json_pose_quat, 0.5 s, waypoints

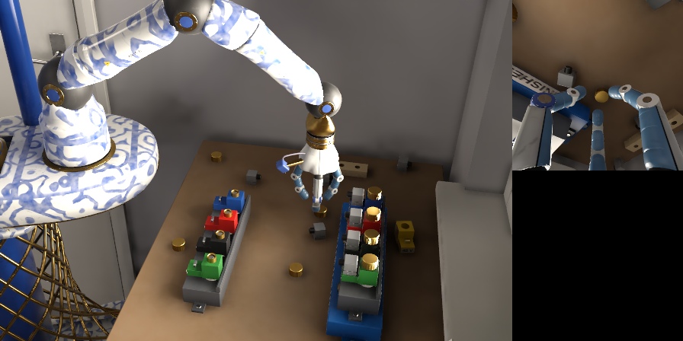R 577 -113 881, 0 0 -100, 20 98 0, 40, tips 0 -28 146, 24 14 147, -24 14 146. Base. Camera 301 -1218 1758, 10 81 -58, 99 -13 0
{"arm": {"position": [0.577, -0.113, 0.881], "rotation": [0.003, -0.100, -0.995, -0.002], "gripper": 0.040, "thumb": [0.000, -0.028, 0.146], "index": [0.024, 0.014, 0.147], "middle": [-0.024, 0.014, 0.146]}, "base": [0.000, 0.000, 0.000]}

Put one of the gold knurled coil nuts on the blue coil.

{"arm": {"position": [0.594, -0.100, 0.876], "rotation": [0.001, -0.075, -0.997, -0.001], "index": [0.023, 0.014, 0.147]}}
